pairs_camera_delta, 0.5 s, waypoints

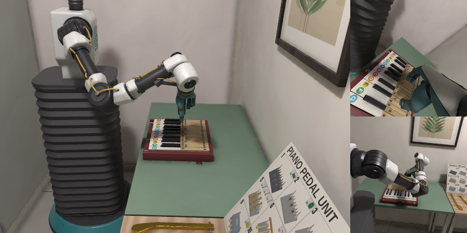R 26 -4 1220, 0 91 42, 2 -42 91, 51, tips 15 14 124, 23 80 125, 6 80 125, -10 40 66, -21 40 59. Base. Camera 665, 2 -91 -42

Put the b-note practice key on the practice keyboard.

position x=-6 y=+3 z=-7 rotation rx=-0.4 ry=-0.3 rz=+0.6 grip=+1 thumb thumb_x=+0 thumb_y=+0 thumb_z=+0 index index_x=+0 index_y=+0 index_z=+0 middle middle_x=+0 middle_y=+0 middle_z=+0 ring ring_x=+0 ring_y=+0 ring_z=+0 little little_x=+0 little_y=+0 little_z=-1 | base forward=+0 left=+0 turn_left=+0.0
